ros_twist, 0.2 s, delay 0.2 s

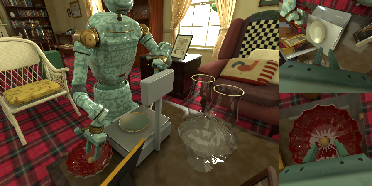R 487 -488 45, 1 -37 -93, -100 -6 1, 58. L 519 -34 284, 8 -58 -81, -12 81 -58, 20. Camera 997 -656 601, -63 64 -45, 73 68 -5

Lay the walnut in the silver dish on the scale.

right_twist: {linear: {x: 0.005, y: -0.009, z: -0.023}, angular: {x: 0.00, y: 0.00, z: 0.00}}
right_gripper: {position: 0.058}
left_twist: {linear: {x: 0.000, y: 0.000, z: 0.000}, angular: {x: 0.00, y: 0.00, z: 0.00}}
left_gripper: {position: 0.020}
